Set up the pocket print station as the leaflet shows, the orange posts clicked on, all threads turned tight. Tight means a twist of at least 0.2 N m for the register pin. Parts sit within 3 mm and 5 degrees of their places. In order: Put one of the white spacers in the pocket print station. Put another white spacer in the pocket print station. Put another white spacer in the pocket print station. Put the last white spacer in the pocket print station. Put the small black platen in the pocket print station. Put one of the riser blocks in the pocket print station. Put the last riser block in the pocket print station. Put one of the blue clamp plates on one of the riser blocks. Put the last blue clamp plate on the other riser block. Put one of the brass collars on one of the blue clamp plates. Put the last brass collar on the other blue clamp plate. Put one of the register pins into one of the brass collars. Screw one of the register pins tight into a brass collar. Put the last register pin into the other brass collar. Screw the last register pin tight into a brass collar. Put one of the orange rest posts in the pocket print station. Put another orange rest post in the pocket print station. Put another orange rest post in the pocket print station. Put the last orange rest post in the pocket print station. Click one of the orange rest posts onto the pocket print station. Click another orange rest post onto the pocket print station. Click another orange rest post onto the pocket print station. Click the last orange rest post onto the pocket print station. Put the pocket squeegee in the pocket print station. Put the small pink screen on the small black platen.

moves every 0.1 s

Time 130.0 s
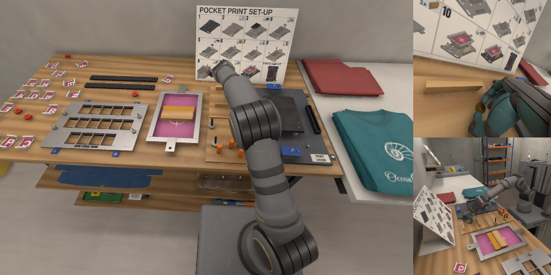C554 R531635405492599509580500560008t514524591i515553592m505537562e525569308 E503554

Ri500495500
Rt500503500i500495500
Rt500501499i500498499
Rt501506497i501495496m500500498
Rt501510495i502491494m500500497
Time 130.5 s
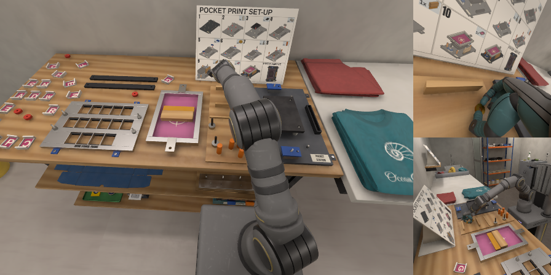C554 R532635405492599509580500560006t514525590i515550591m505537561e525569308 E503554

R501502500
Rt501511496i502489495m500500497
Rm500500497
hold
R500502500m500500497
hold
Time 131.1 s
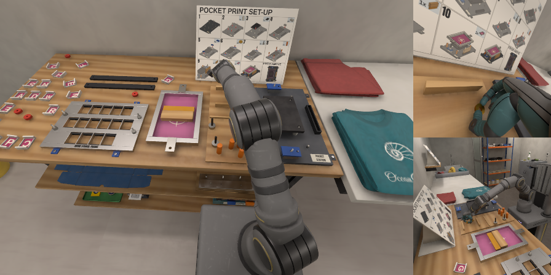C554 R532635405492599510580500560006t515525591i515550592m505537556e525569308 E503554

hold
R500500500m500500498
R500497500
R500493500
R501488500m500501499
R504478500
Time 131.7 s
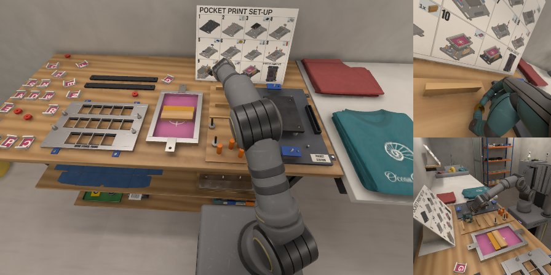C554 R532633405492599509580500560006t515525591i515550592m505537554e525568307 E503554

R510467501
R528463504
R551467507
R571478510
R583488511501500500500
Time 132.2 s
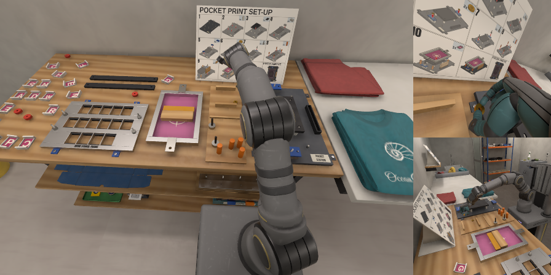C554 R540622407492599509580501560006t515525591i515550592m505538553e531566307 E503554

R585496511
R581500511
R568503509
R553508507
R534508504
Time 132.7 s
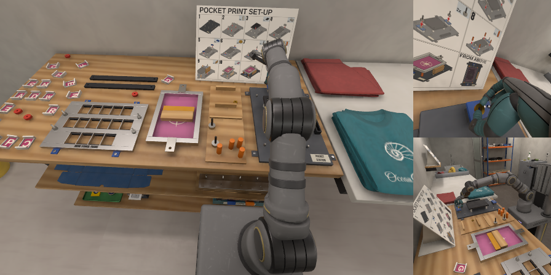C554 R572621411492599510580500560006t515525591i515550592m505538553e543569311 E503554

R518507502
hold
R503502500
hold
hold
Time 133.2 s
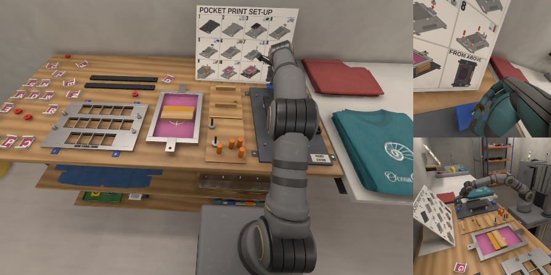C554 R576622412492599510580500560006t515525591i515550592m505538553e545570312 E503554

hold
R500501500501500500500
R501502500502500501500
R501503500
R501504500502500501500
R500506500
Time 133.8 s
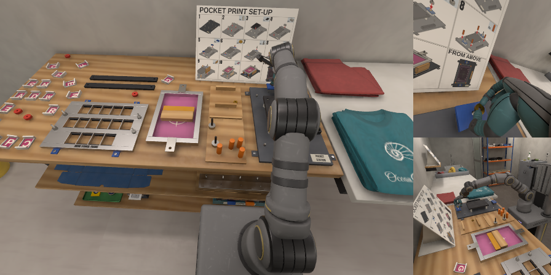C554 R577623412492599512580499560006t515525591i515550592m505538553e545569312 E503554

R500507500
R500507500
R500507500
R500507500
R500508500
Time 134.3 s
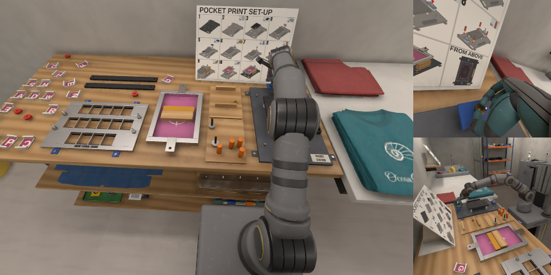C554 R577625412491599513580499560006t515525591i515550592m505538553e545570312 E503554

R500508500
R500508500
hold
hold
R501504500
hold
R500501500
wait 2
Rt499510495i502489493
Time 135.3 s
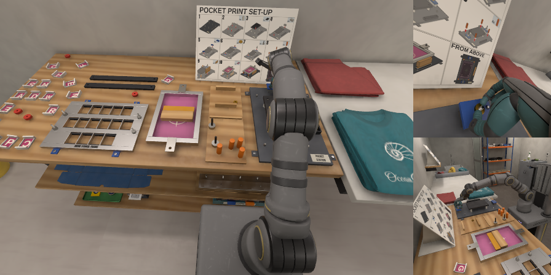C554 R577627412491599513580499560006t515525591i515550592m505538553e545570312 E503554

hold
hold
Rt500509496i502490494
R501501500t500504499i501496498
Rt500499500i500501500
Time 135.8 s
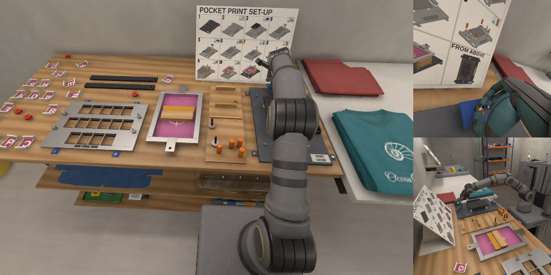C554 R577627412491599513580499560006t514525591i515550592m505538553e545570312 E503554

hold
Rt500498500i500502500
Rt500497500i500503500
Rt500494501i499505500
Rt500494500i499508499m500499504
Rt500497500m500500505
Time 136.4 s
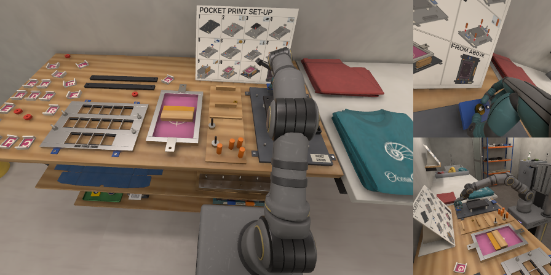C554 R577627412491599513580499560015t514519591i514556592m505537554e545570312 E503554

Rm500500505
Ri500501500m500500505
Rm500499504
Rm500499503
R498490499500497500500t500501500m500500502
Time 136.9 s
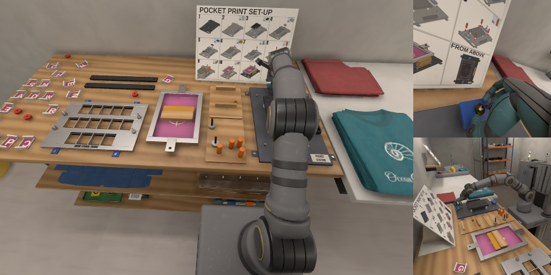C554 R577627412491599513580499560017t514518591i514560591m505536561e545570312 E503554

R494477497500493500500
R483473493500483500500
R469478488499472500500
R460487485499463500500
R457494483499458499500
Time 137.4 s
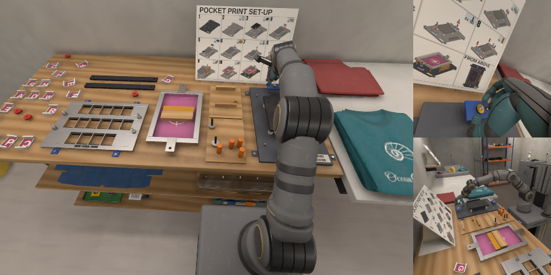C554 R571620410489599510568500574016t514519591i514560591m505537562e547563306 E503554

R458498484500456499500
R460499484500456499500
R462500485500456500500
R463500486499455500500
R463501486499455500500
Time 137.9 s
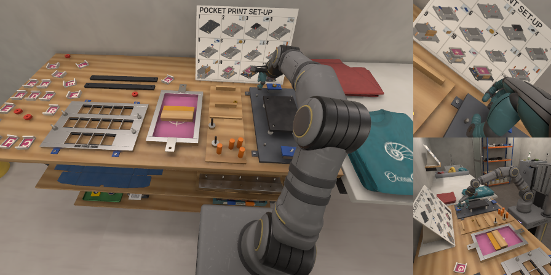C554 R554618403487599502512500599016t514519591i514560591m505537562e553559299 E503554

R462501486500455500500
R460504485500455500500
R459508484500455500500
R462518485500457500500
R467529487500461500500
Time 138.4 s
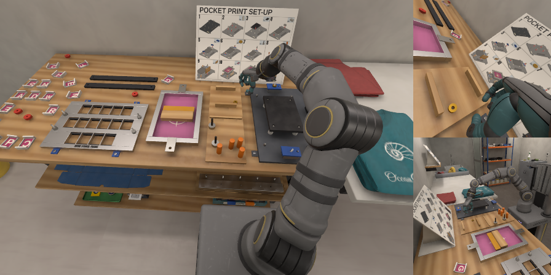C554 R539620397489599494454500589016t514519591i514560591m505537562e560562300 E503554

R476536491500471500500
R485538495500482500500
R493530497
hold
hold
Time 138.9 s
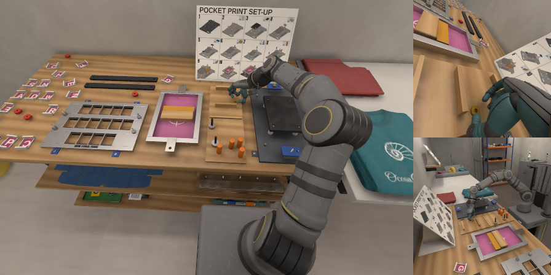C554 R533631394491599491433501574016t514519591i514560591m505537562e563567305 E503554

R500504500
hold
hold
hold
R500503500
R500505500501500500500
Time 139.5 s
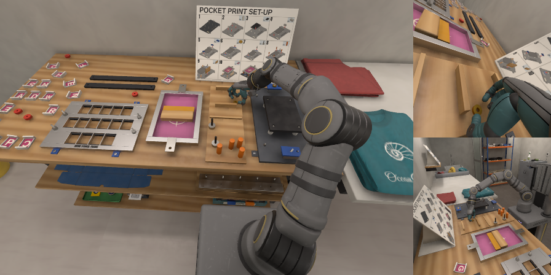C554 R533633394491599491433501574016t514519591i514560591m505537562e563567305 E503554

R500508500
R500509500
R500509500
R500509500
hold
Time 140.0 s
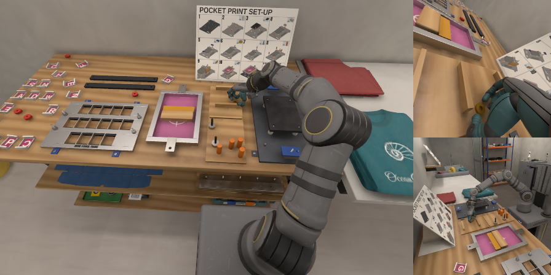C554 R533635394491599492433500574016t514519591i514560591m505537562e563568306 E503554

R500501500
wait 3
Rt500499500
hold
Rt500502500i500498500
Rt500505500i500495500
hold
Ri500495500
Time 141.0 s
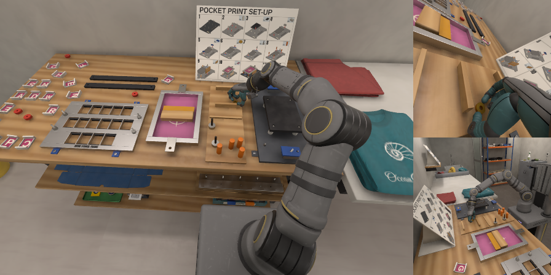C554 R533635394491599492433500574010t514523591i514555591m505537562e563568306 E503554

Ri500495500
Rt500502500i500495500
Ri501495500
Ri500499500
R500502500t501502498i501497498m500500499
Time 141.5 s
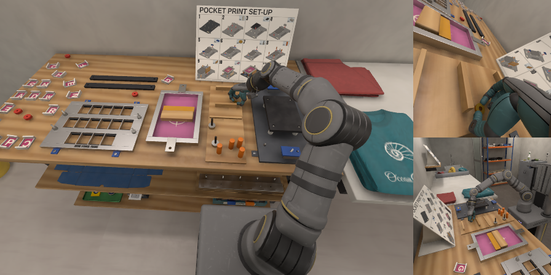C554 R533635394491599492433500574007t514524591i515551592m505537562e563568306 E503554

Rt501506497i501494496m500500497
Rt501510495i502490494
R500502500i502491495m500500497
Rt500510496i502489495m500500497
R500503500
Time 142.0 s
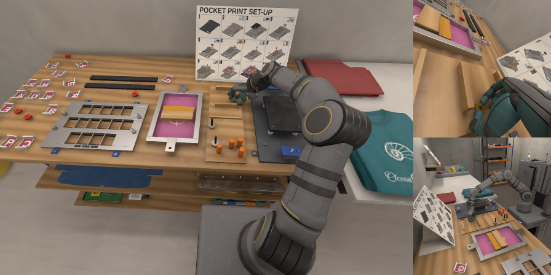C554 R533635394491599492433500574006t515526590i515551591m505537558e563568306 E503554

Rm500500497
hold
R500502500
Rm500500498
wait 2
R501499500m500501498
R501496500
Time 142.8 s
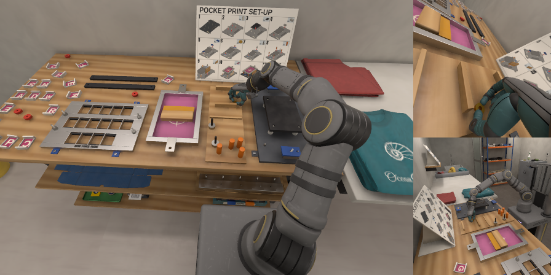C554 R532635394491599492433500574006t515525590i515550592m506538553e563568306 E503554

R501492500
R500487500
R501477498
R504467494
R513460479500501500500
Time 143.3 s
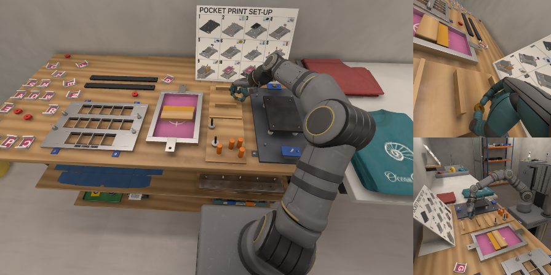C554 R533627393491599492433500574006t515525590i515550592m506538553e562566304 E503554

R523461462500502500500
R532472445
R538485435499502500500
R541495429499502500500
R543500426498503499500
